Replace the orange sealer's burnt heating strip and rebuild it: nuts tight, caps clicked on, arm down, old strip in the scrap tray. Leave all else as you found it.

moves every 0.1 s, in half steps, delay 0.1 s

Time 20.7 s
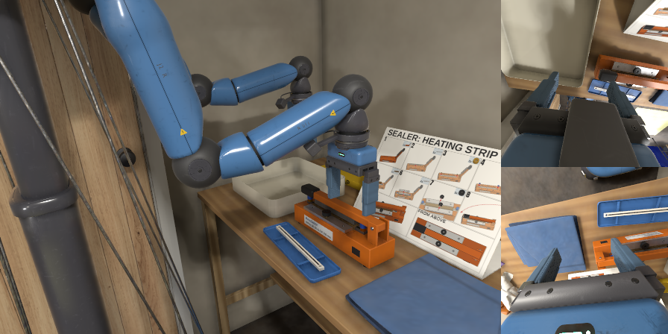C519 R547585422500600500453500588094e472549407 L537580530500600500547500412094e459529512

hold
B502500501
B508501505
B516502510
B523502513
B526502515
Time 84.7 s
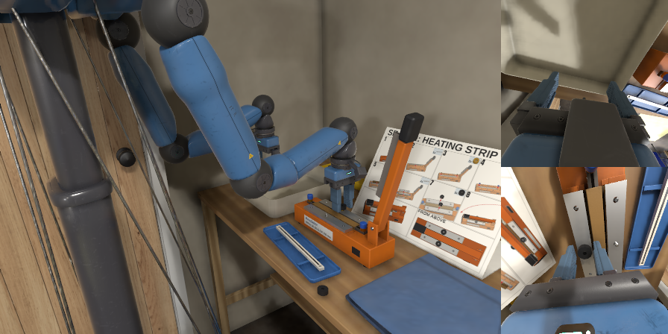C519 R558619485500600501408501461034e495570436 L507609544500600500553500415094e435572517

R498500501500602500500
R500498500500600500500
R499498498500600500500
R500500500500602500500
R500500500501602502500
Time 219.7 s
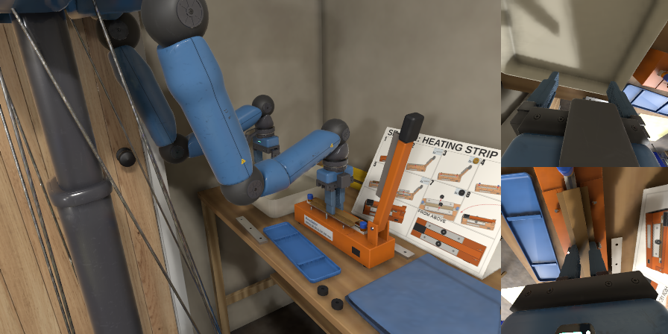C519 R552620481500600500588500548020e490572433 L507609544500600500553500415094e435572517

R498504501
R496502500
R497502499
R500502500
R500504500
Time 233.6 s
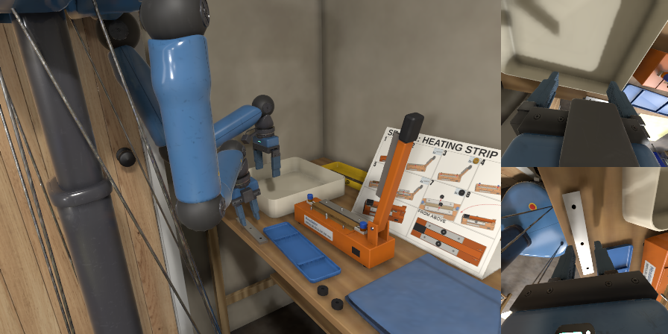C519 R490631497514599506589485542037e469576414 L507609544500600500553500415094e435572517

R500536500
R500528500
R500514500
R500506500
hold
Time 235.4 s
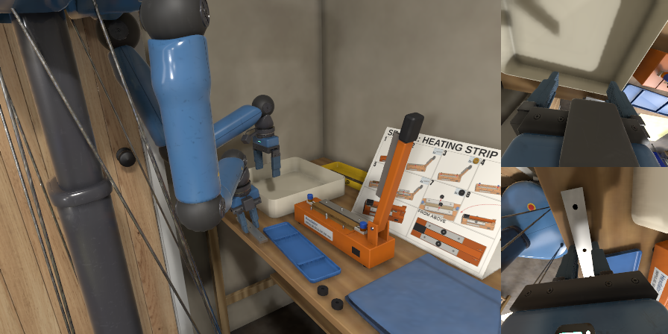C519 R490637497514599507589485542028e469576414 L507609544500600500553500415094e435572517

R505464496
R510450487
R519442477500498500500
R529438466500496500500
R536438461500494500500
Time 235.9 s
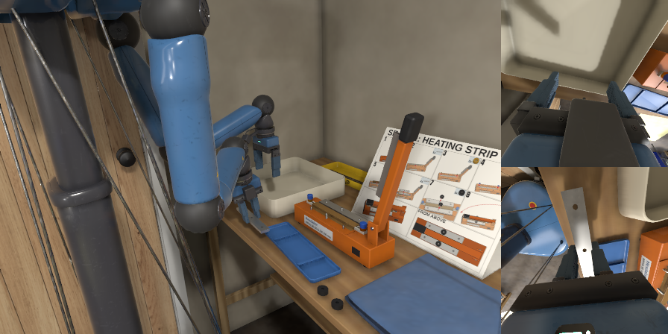C519 R492626494514599507589485543028e468576412 L507609544500600500553500415094e435572517

R542444459
R553456465499498498500
R562470472497498499500
R571486479
R582496484499500498500
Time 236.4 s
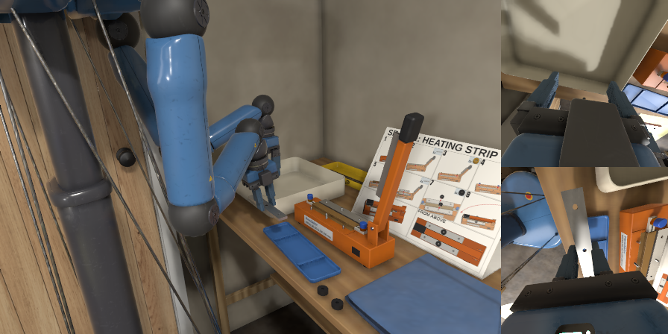C519 R505613484513599508587485546028e466576410 L507609544500600500553500415094e435572517

R585500487
R586500488
R586500488
R586502488
R582502488499498498500
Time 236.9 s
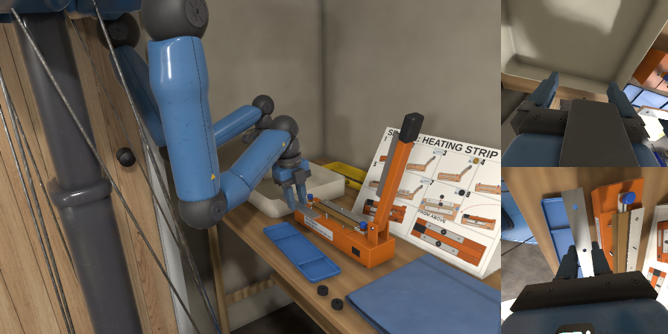C519 R528612481513599507587485546028e470576418 L507609544500600500553500415094e435572517

R575502489
R557500492
R537500496
R517500499
R504498500
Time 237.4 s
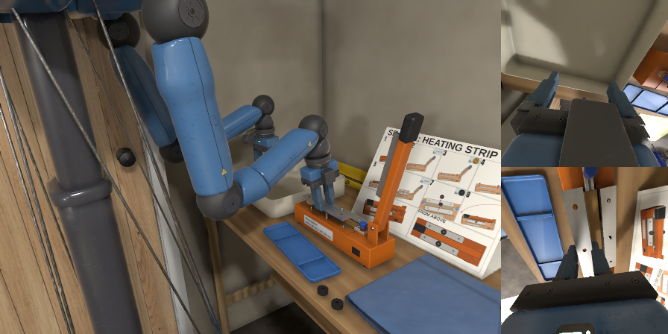C519 R545613478513599507587485547028e478575424 L507609544500600500553500415094e435572517

hold
hold
hold
R500504500
R500510500
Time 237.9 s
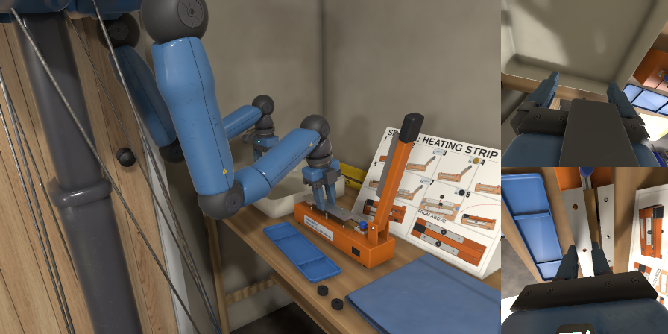C519 R546613478514599507587484547028e478575424 L507609544500600500553500415094e435572517

R499516498
R499520498
R500520500
R500516500
R500516500
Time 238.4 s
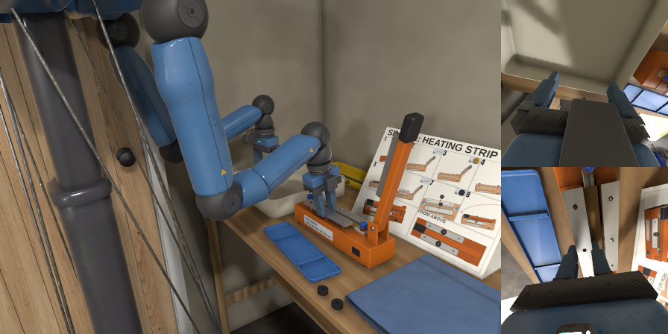C519 R546618478514599507587485547028e478575424 L507609544500600500553500415094e435572517

R498516501
R498512501
R500508500
hold
hold
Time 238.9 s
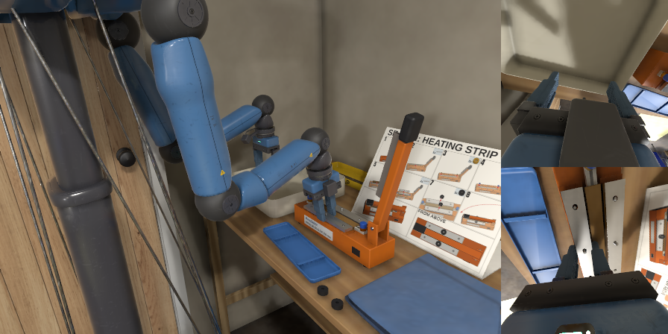C519 R546621478514599507587484547028e477575423 L507609544500600500553500415094e435572517

R499500498500500500514
R499500498500500500506
hold
R500500500
hold
hold
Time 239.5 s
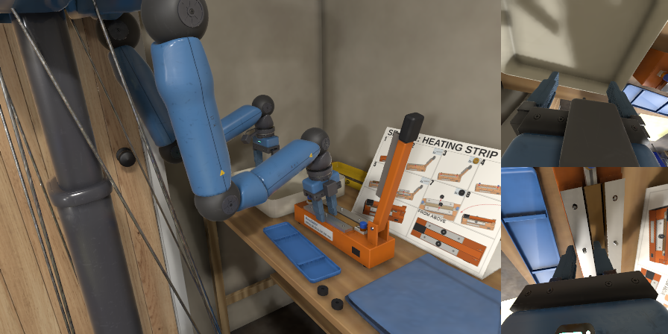C519 R546621478514599508587484547034e477575423 L507609544500600500553500415094e435572517

hold
R500494500
R500486500
R500480500
R499478498
R498472484500496500500
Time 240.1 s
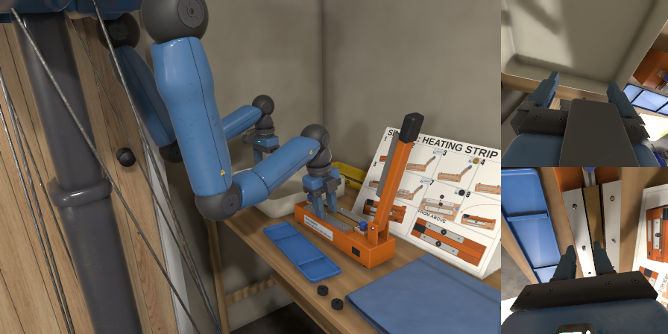C519 R546618478514599507587484547034e477575423 L507609544500600500553500415094e435572517

R495470467500494500500
R493478440498492501500
R490488418498488501500
R489496409498480501500
R487502410496472502500
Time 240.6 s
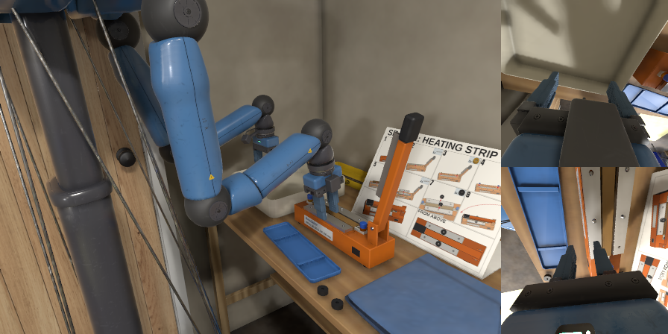C519 R544613463513599508582485555034e472576418 L507609544500600500553500415094e435572517

R488512418494462502500
R491520426494452500500
R492522432492444501500
R490524433492442501500
R492524434493442503500
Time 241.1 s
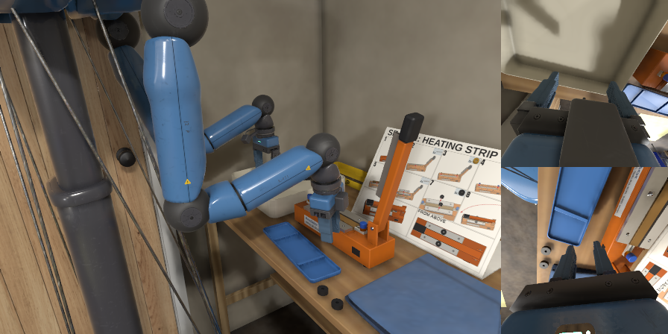C519 R541617442508599508552489585034e462576414 L507609544500600500553500415094e435572517

R492524432493442503500
R492524432492440501500
R492524434492440501500
R492524434492442501500
R492524432492442501500
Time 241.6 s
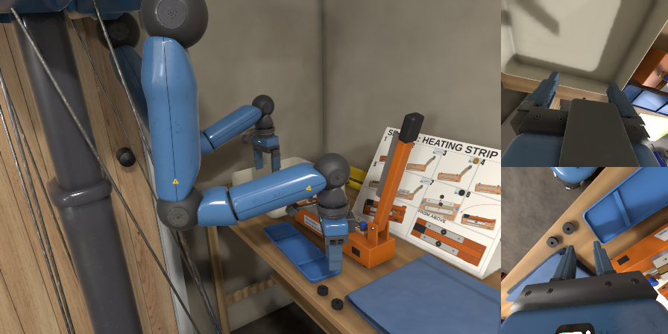C519 R539624424502600505499495600034e458575416 L507609544500600500553500415094e435572517

R492522434492444501500
R493520440494448500500
R494516455494460500500
R497510471496474502500
R498504486498486501500
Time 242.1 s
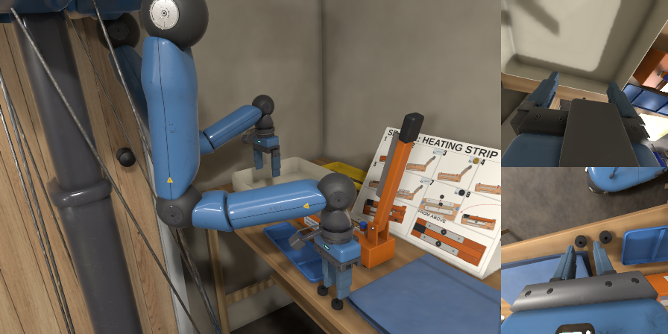C519 R537629408500600500455500590034e457575418 L507609544500600500553500415094e435572517

R500500496
hold
hold
R500510500
R500520500
R500530500
